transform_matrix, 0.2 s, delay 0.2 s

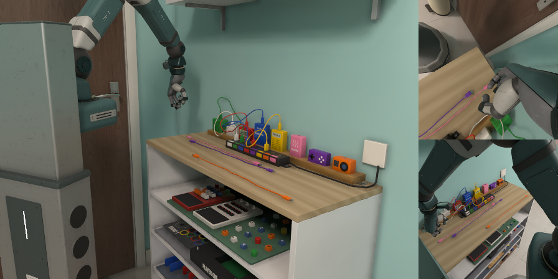R 549 -108 148, -13 -58 -81, 34 74 -58, 8, tips 17 31 106, 18 64 108, 7 44 74. Base. Camera -772 -816 376, 89 39 -24, 41 -91 1
matrix: -0.931 0.341 -0.129 0.549 0.350 0.738 -0.577 -0.108 -0.102 -0.582 -0.807 0.148; gripper: 0.008; thumb: 0.017 0.031 0.106; index: 0.018 0.064 0.108; middle: 0.007 0.044 0.074
base: 0.000 0.000 0.000

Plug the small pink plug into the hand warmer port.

matrix: -0.998 0.052 -0.048 0.560 0.070 0.797 -0.600 -0.103 0.007 -0.602 -0.798 0.144; thumb: 0.018 0.030 0.106; middle: 0.006 0.044 0.074
